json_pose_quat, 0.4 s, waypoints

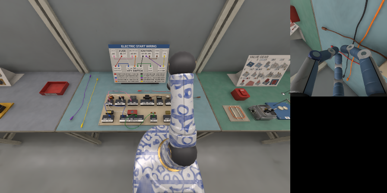R 514 -203 84, 22 -66 -72, 44 72 -53, 7, tips 0 -8 147, 12 6 147, -12 6 147. Base. Head 0 55. Camera 12 151 770, 57 0 -82, 0 -100 0
{"arm": {"position": [0.514, -0.203, 0.084], "rotation": [0.182, 0.177, 0.910, -0.328], "gripper": 0.007, "thumb": [0.000, -0.008, 0.147], "index": [0.012, 0.006, 0.147], "middle": [-0.012, 0.006, 0.147]}, "base": [0.000, 0.000, 0.000], "head": [0.000, 0.960]}

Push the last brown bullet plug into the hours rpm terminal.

{"arm": {"position": [0.530, -0.295, 0.072], "rotation": [0.070, -0.038, 0.904, -0.420], "gripper": 0.008, "thumb": [0.000, -0.009, 0.147], "middle": [-0.013, 0.007, 0.145]}}
